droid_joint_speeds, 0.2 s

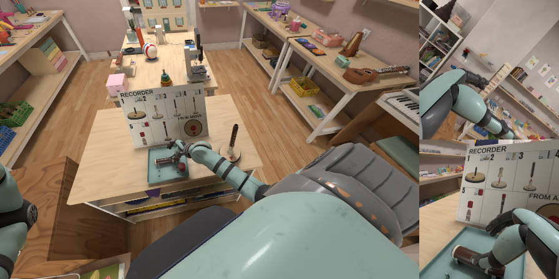R joints 6 9 -16 90 30 -39 58, 490 -98 876, 27 68 -68, 95 -32 5, 47, tips 13 10 104, 17 69 105, 3 69 105. L joints 61 14 -6 118 -2 -124 148, 518 258 1464, 100 7 1, 7 -100 -6, 81, tips 13 10 103, 18 -89 104, 3 -89 105. Torso joints 375. Base. Head -33 52. Camera 67 -41 1498, 50 -33 -80, -54 -84 1

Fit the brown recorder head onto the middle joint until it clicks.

[0.21, 0.03, -0.26, -0.47, -0.23, 0.40, 0.44, 0.42, 0.000, 0.000, 0.000, 0.000, 0.000, 0.000, 0.000, 0.000, 0.000, 0.00, 0.00, 0.00, 0.01, 0.00, 0.00, 0.00, 0.00, 0.000, 0.000, 0.000, 0.000, 0.000, 0.000, 0.000, 0.000, 0.000, 0.000, 0.000, 0.000, 0.00, 0.00, 0.00]
